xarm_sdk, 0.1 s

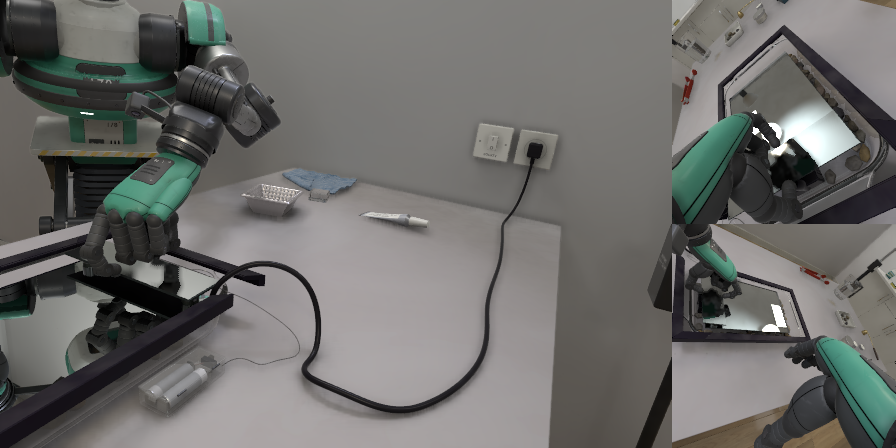R 505 -171 208, 0 0 -100, 100 0 0, 96, tips 15 -12 123, 21 106 124, 4 106 125, -13 107 122, -28 104 102. L 692 30 58, -4 2 -100, -63 78 4, 28, tips 16 -18 107, 16 -77 108, 6 -45 63, -10 -43 56, -22 -42 51. Camera 1226 3 304, -84 44 -32, 42 90 11
right.set_servo_cartesian([504.7, -171.3, 208.1, -180.0, 0.0, 90.0])
right.set_gripper_position(850)
right.move_thumb(14.9, -12.0, 123.1)
right.move_index(21.1, 105.6, 124.2)
right.move_middle(3.9, 106.3, 125.3)
right.move_ring(-12.5, 106.7, 121.6)
right.move_little(-28.2, 104.3, 102.2)
left.set_servo_cartesian([691.7, 29.9, 58.0, 177.9, -1.0, -141.1])
left.set_gripper_position(248)
left.move_thumb(15.8, -18.1, 106.9)
left.move_index(16.0, -77.3, 107.7)
left.move_middle(6.1, -44.8, 62.8)
left.move_ring(-10.5, -43.4, 55.6)
left.move_little(-22.1, -41.9, 51.1)

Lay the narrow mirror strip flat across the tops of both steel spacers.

right.set_servo_cartesian([504.9, -171.2, 208.1, -180.0, 0.0, 90.0])
left.set_servo_cartesian([692.6, 31.2, 57.6, 177.7, -1.0, -140.9])
left.set_gripper_position(260)
left.move_thumb(14.7, -16.6, 106.9)
left.move_index(16.0, -78.8, 108.2)
left.move_middle(6.1, -44.8, 62.7)
left.move_ring(-10.2, -42.8, 55.6)
left.move_little(-21.4, -41.1, 50.9)
